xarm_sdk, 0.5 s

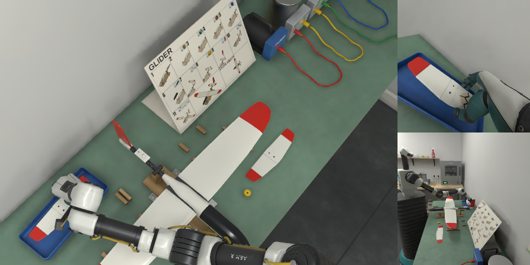R 676 -330 60, 1 -1 -100, 92 -39 1, 51, tips 15 14 124, 24 81 125, 7 80 125, -10 43 56, -22 42 51. Base. Camera 246 10 1441, 5 -43 -90, -98 -19 3
arm.set_servo_cartesian([675.5, -330.4, 59.9, 179.2, 0.1, 66.8])
arm.set_gripper_position(455)
arm.move_thumb(15.4, 14.4, 124.1)
arm.move_index(23.7, 81.1, 125.3)
arm.move_middle(6.5, 80.4, 125.2)
arm.move_ring(-10.1, 42.8, 55.8)
arm.move_little(-21.8, 41.6, 51.1)
base.move(0.0, 0.0, 0.0)

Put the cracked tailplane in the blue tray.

arm.set_servo_cartesian([673.8, -330.3, 49.9, 179.3, -0.1, 66.8])
arm.set_gripper_position(323)
arm.move_thumb(16.0, 31.4, 121.4)
arm.move_index(23.4, 70.9, 124.5)
arm.move_middle(6.3, 72.2, 123.8)
arm.move_ring(-10.2, 43.1, 55.6)
arm.move_little(-21.1, 40.8, 52.0)
